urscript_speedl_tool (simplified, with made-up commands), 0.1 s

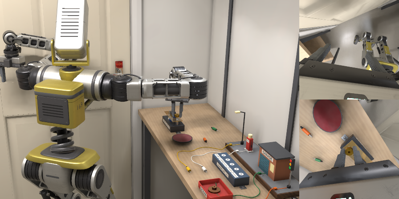R 138 759 1902, -1 100 0, -97 -1 26, 24. L -643 601 1932, 0 100 0, 95 0 -32, 110. Base. Camera 846, 0 34 94, 100 -1 0

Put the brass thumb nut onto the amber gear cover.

right: speedl(in_tool([-0.002, -0.010, 0.020, 0.08, -0.03, -0.01]), a=5)
right: rq_move(255)
left: speedl(in_tool([0.000, 0.000, 0.000, 0.00, 0.00, 0.00]), a=5)
left: rq_move(0)
set_base([0.000, 0.000, 0.00])
